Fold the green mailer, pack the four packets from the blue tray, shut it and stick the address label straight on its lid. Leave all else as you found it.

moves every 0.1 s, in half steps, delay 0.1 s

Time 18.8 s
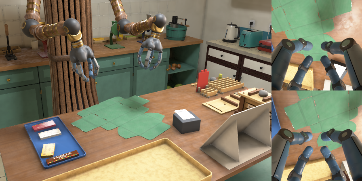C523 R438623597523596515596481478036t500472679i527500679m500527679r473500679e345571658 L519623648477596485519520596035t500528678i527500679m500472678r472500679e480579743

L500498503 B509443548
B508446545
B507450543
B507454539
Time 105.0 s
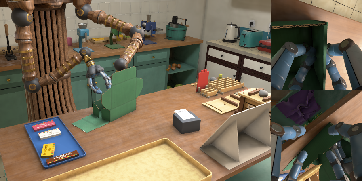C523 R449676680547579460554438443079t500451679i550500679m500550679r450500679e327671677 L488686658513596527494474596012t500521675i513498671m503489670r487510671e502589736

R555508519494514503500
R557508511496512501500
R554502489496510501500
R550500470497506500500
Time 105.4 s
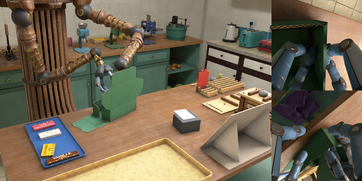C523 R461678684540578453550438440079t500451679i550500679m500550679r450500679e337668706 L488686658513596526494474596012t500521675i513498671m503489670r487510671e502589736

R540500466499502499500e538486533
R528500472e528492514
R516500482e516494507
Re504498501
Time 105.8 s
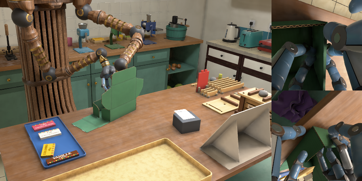C523 R469678678539578451549437439079t500451679i550500679m500550679r450500679e345664716 L488686658513596527494474596012t500521675i513498671m503489670r487510671e502589736

hold
hold
hold
hold
hold
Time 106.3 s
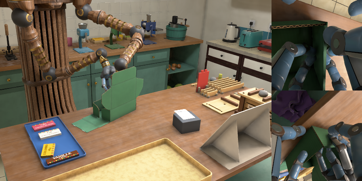C523 R469678678540578451549437440079t500451679i550500679m500550679r450500679e346664716 L488686658513596526494474596012t500521675i513498671m503489670r487510671e502589736

R494500497
hold
hold
hold
R497506500
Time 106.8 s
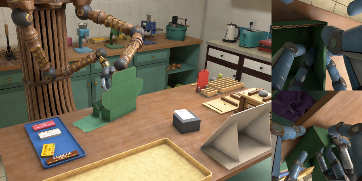C523 R469678677540578451549437440079t500451679i550500679m500550679r450500679e345664716 L488686658513596526494474596012t500521675i513498671m503489670r487510671e502589736

R496512501
R496514501
R497512500
R497510500
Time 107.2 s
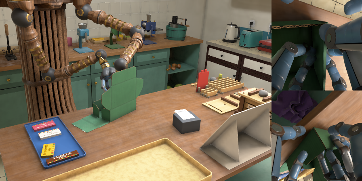C523 R468680677540577451549437440080t500451679i550500679m500550679r450500679e344665714 L488686658513596526494474596012t500521675i513498671m503489670r487510671e502589736

R497510500
R499514499
R500516497
R499518496m501496500
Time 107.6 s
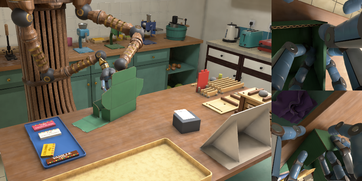C523 R468681678541577450548436440083t500451679i550500679m499553679r450500679e343665713 L488686658513596526494474596012t500521675i513498671m503489670r487510671e502589736

R500520494m501494500
hold
Rm502491501
Rm502490501
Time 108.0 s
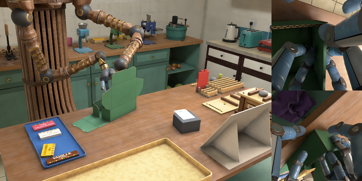C523 R468682678542575449547434441085t500451679i550500679m499555678r450500679e342666712 L488686658513596526494474596012t500521675i513498671m503489670r487510671e502589736

Rm502489501
Rm503488500
R501518493m503487500
Rm503487499 Lt500482489i479502486m497520487r521490486
Rm503486499 Lt500486493i485502491m497514492r515490491
Rm503485499 L494514503t500489495i490502494m497510495r511490494
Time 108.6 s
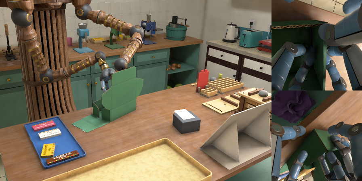C523 R468682678542575449546433442084t500451679i550500679m499554679r450500679e341666712 L488686658513596526494474596012t500521675i513498671m503489670r487510671e502589736

Rm504484499 Lt500491496i493502496m497507497r508490496
Rm504484498 Lt500493496i495502497m497505498r506491497
Rm504483498 L494516503t500494497i496502498m497504498r505491498
Lt500495498i497502499m497503499r504491499
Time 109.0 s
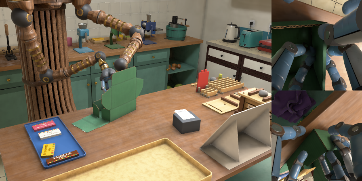C523 R468682678542575448546433442083t500451679i550500679m499553680r450500679e341666712 L488686658513595527493474596013t500521675i514498672m503488672r486509672e502589736

Rm504483497 Lt500496498i497502499m497502499r503492499
Rm505483497 Li498502499
Rm505482497 Lt500497498i498502499m497502499
Lt500497499r503493499
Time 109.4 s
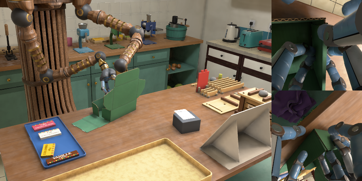C523 R468682678542575448546434441082t500451679i550500679m499552680r450500679e342666712 L488687658513595528493473596015t500521675i515498672m503486672r485507673e502590735

Rt500504500i497500500m503490498r503500500 Lt500498499i499501499m498502499r502496499
Rt500509500i492500500m502496499r508500500 L494506500t500499500i499500500m499501500r501498500
Rt500513500i488500500m501497499r512500500 L494500500t500500499i501500500m500499500r499500500
Rt500513500i488500500m502499500r512500500 L494494500t500501500i501500500
R499514496t500513500i488500500m502500501r512500500 L496492501t500502500i502500500m500498500r498500500
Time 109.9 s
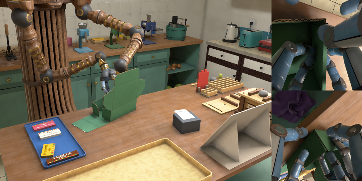C523 R468682678542575449547434441073t500462679i541500679m498554678r459500679e342666712 L488687658513595528493473596016t500522675i515498673m503485673r484508673e502590735

Rt500506500i489500500m502500501r511500500 L497492500t500502500i503500500m500497500r498500500
R499508496t500505500i494500500m502500500r506500500 L497490500497500500500t500503499i503500500m500497500r497500499e504490504
R499498496t500502499i499500499m501498500r501500499 L494474506486500500500
R497486497t500506497i494500496m501490498r506500496e518492513 L491454511473498501500r499500500
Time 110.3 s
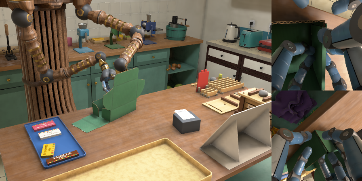C523 R468683678541576450548435441068t500471679i530500679m499559679r470500679e342666713 L487685658513596525493475597023t500525675i518498672m503483672r481508673e504588739

R494476503i494500497r506500497e516492513 L494436511472498508500
R484472513t500505498i493500497m500492498r506500497e506496509 L493430504475500514500t500501501i503500502m500496502r496498502
R453478530501498501500t500503499m500495499r505500498e479508482 L489440491477500520500t500503503i508501504m499491504r492495504
R426484539503494503500t500496503i503500503m500499502r497500503e456520448 L480454480476500524500t500504503i510501505m498490505r491494505
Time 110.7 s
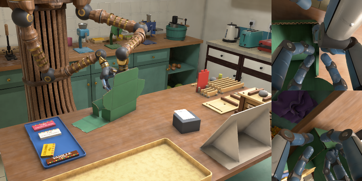C523 R467679679540578451549437440053t500477676i524500676m500550677r475500676e343665714 L486673659508599507493493600025t500526675i519498673m503481673r480507673e508585752

R414480518507484507500t500494503m500495502e452524412 L466472466476500524500t500504502i508501504m498491504r492495504
R412476486511476511500t500495502i504500503m500492502 L458488457476500521500t500503501i506501502r495497502
R418476455513472513500m500489500 L456512453480500517500i503501501m499496501
R424478438511472514500m500488500 L462532456487500513500t500501501i502501501r498499501
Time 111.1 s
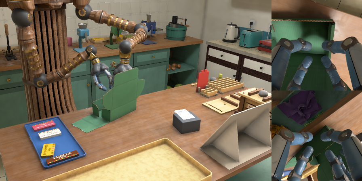C523 R450674683542581459558441443053t500472679i527500679m500545679r473500679e333670694 L479666652491599490493510599040t500531678i529499678m501471678r470501678e508590760

R425478428511470514500m500487500e462494374 L469552469493500507500m500498501e484540484
R425480425513470513500t500507497i490500495m500491496r510500495e454486388 L479566482e484536487
R425484422513470513500t500517491i476500487m500480488r524500487 L487570490e483538491
R430486418514470514500t500499501i502500501m500497501r498500501 L493572499e484536496
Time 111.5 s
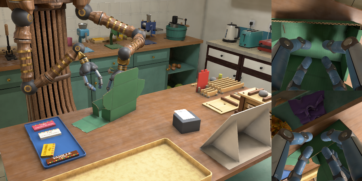C523 R435669669542587475574451454037t500474678i526500678m500530678r474500678e324669663 L473677644485598484492515599044t500532679i531500679m500468679r469500679e505598757

R437488414514470514500 L499564501
R444492409513470513500e458478440 L499552501
R449492407510470513500e459468422 L500536500
R454494402511472511500t500499500e468466428 L499526501
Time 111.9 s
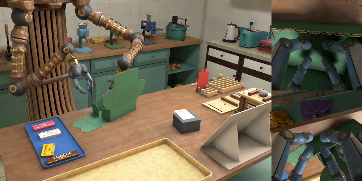C523 R420667648537593495588463471035t500473679i526500678m500527679r474500678e309662643 L473691644485597483492516598042t500530678i531500679m500468679r469500678e502606756

R461498401511474511500 L499524501
R469502398510476510500 L497522500499500501500t500504502r498502501
R480508398508480509500 Lr497503502
R490516397507484507500 Lt500506503r496503502
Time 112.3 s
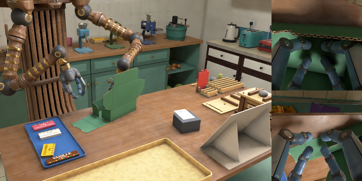C523 R412666630530595507595471485035t500473679i527500679m500528679r473500679e305657633 L473692644486598484492515599041t500528677i531500679m500468679r471498677e502606756

R500522398504484507500
R510524400503486506500 Lt500506504r495503503
R520528404504488504500 Lt500507504r495504503
R530534408504488504500e521454439 Lr494504503
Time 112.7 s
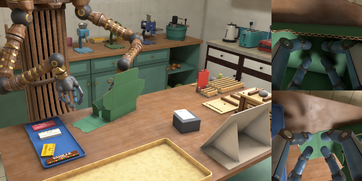C523 R412671608523596516597477496035t500472679i527500679m500528679r473500679e305649620 L473692644486598485492514599041t500529677i531500679m500468679r471499677e502606756

R538542417503490503500e520440427 Lt500508505r494504503
R544548425500492503500e527444436 Lt500508505r493504503
R534554444e527472468 Lt500509505
R520556466499498499500 Lr493504504
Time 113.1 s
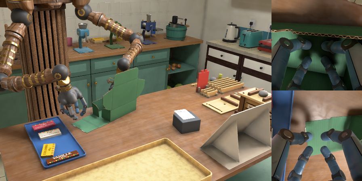C523 R420680589518596521598481504035t500472679i527500679m500527679r473500679e311637605 L473691644486598485492514599042t500529678i531500679m500468679r470499678e502605755

R507548484 Lt500510505r492504504
R501536493
R499520499 L497524503
R500508503497502500500 Lt500510504r491503503
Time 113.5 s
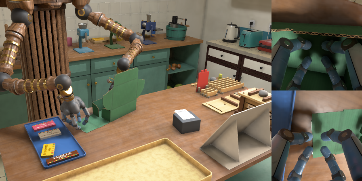C523 R422690584518596522598480505035t500472679i527500679m500527679r473500679e313637605 L473691644486598485492514599042t500530678i531500679m500468679r470500679e502605755

R500500503 Lt500511504
Lt500511505r490503504
Lt500512505r490503504
hold
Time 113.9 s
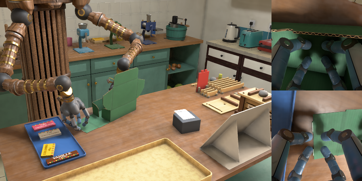C523 R422691584518596521598480504035t500472679i527500679m500527679r473500679e313638606 L473691644486598485492514599042t500530678i531500679m500468679r470500678e502605755

R503500503 Lr489503504
R504498504 Lt500513505
R503498503 Lr488502504
hold
Lt500513505
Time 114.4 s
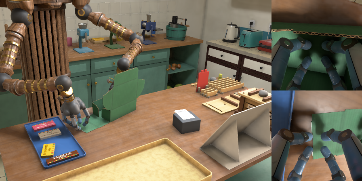C523 R423691584518596521598480504035t500472679i527500679m500527679r473500679e313638606 L473691643486598485492514599043t500530678i531500679m500468679r470501678e502605755

Lt500514506r487502504
R501502501
R503510503 Lr487502504
R506514506
R507510507 Lr487501504
R511508511t500498501 Lt500514505
